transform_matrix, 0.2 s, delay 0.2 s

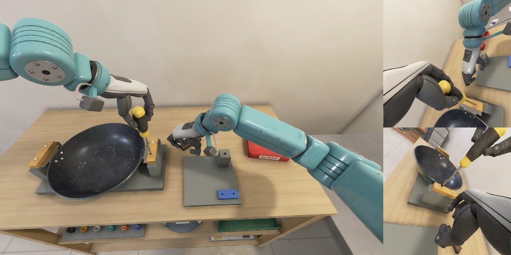R 458 3 143, 0 0 -100, 48 88 0, 23, tips 16 21 106, 17 73 108, 6 44 74. L 459 117 294, 0 0 -100, -77 64 0, 23, tips 16 -25 125, 25 -64 126, 6 -62 125. Base. Head -3 46. Camera 144 -4 576, 70 -4 -72, -5 -100 0
right matrix: -0.876 0.482 -0.002 0.458 0.482 0.876 -0.001 0.003 0.001 -0.002 -1.000 0.143; gripper: 0.023; thumb: 0.016 0.021 0.106; index: 0.017 0.073 0.108; middle: 0.006 0.044 0.074
left matrix: -0.639 -0.769 0.002 0.459 -0.769 0.639 0.004 0.117 -0.004 0.001 -1.000 0.294; gripper: 0.023; thumb: 0.016 -0.025 0.125; index: 0.025 -0.064 0.126; middle: 0.006 -0.062 0.125
base: 0.000 0.000 0.000
head: -0.051 0.798

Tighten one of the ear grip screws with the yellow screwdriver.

right matrix: -0.876 0.482 -0.002 0.459 0.482 0.876 -0.002 0.003 0.001 -0.002 -1.000 0.142; index: 0.017 0.074 0.108
left matrix: -0.987 -0.163 0.008 0.458 -0.163 0.987 0.003 0.116 -0.009 0.001 -1.000 0.291; gripper: 0.008; thumb: 0.018 -0.044 0.120; index: 0.023 -0.053 0.122; middle: 0.006 -0.056 0.123
